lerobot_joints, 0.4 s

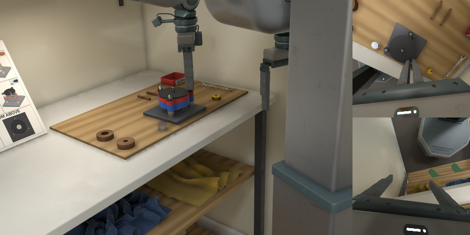R joints 5 38 -22 121 39 -106 36, 415 -317 32, 0 0 -100, 0 100 0, 128. L joints 77 4 -104 82 79 -73 -39, 568 -80 91, -1 -1 -100, 86 -51 0, 9. Torso joints 806. Base. Camera -481 467 486, 83 -39 -39, -45 -89 -7
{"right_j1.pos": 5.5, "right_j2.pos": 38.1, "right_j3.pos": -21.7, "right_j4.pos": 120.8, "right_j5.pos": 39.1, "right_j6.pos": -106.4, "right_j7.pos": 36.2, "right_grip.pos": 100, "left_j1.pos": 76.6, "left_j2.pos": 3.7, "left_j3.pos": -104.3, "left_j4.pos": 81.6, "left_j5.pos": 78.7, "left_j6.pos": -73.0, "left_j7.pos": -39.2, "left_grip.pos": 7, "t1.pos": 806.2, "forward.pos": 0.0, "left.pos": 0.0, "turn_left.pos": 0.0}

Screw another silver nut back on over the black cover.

{"right_j1.pos": 5.5, "right_j2.pos": 38.1, "right_j3.pos": -21.7, "right_j4.pos": 121.0, "right_j5.pos": 39.2, "right_j6.pos": -106.5, "right_j7.pos": 36.3, "right_grip.pos": 100, "left_j1.pos": 78.8, "left_j2.pos": 2.7, "left_j3.pos": -107.6, "left_j4.pos": 81.5, "left_j5.pos": 81.4, "left_j6.pos": -70.7, "left_j7.pos": -100.0, "left_grip.pos": 5, "t1.pos": 805.3, "forward.pos": 0.0, "left.pos": -0.1, "turn_left.pos": 0.0}
